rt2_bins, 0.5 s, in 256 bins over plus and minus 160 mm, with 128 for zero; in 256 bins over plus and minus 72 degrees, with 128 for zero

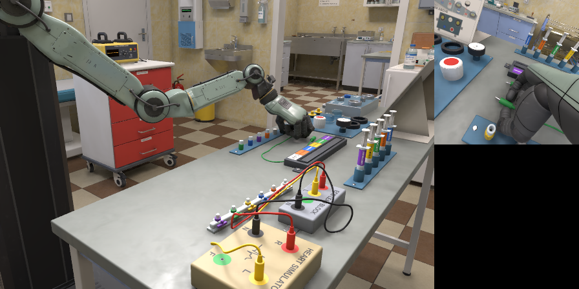R 443 702 -2, -1 34 -94, 99 10 3, 8, tips 22 37 129, 24 75 131, 8 52 89, -13 48 79. Base. Camera 1053 -318 375, -66 68 -33, 72 70 1

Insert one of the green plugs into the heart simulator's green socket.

0 128 128 128 128 128 128 255 127 130 128 129 122 128 128 128 128 128 128 128 128 128 128
